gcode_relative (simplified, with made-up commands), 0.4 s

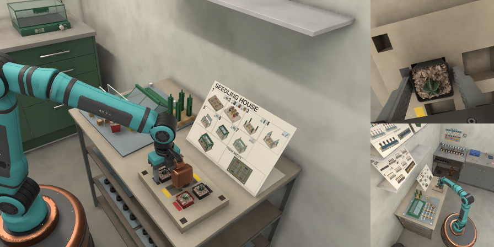R 464 -497 48, 0 0 -100, 98 -19 0, 59. Base. Camera -60 -1062 865, 60 54 -60, 69 -72 4

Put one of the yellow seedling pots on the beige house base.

G91 G1 X9.9 Y29.9 Z49.4 A0.1 B0.1 C0.2 S58.9
